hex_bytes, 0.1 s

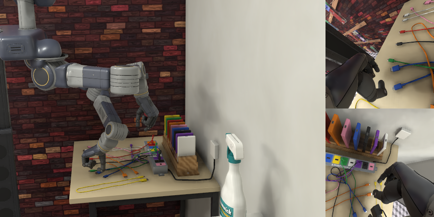R -88 532 1694, -40 90 17, 88 43 -18, 10, tips 15 29 124, 15 65 125, 7 43 74, -10 40 66, -21 40 59. L -285 708 1652, -7 100 5, 86 9 -51, 13, tips 17 -27 107, 18 -67 108, 6 -43 74, -10 -40 66, -21 -39 60. Base. Camera 739, 0 26 97, 100 1 0

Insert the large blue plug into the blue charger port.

800800800800800800E3F800800800800800800800800800800800800800800800800800800800800800DCA800800800800800800800800800800800800800800800800800800
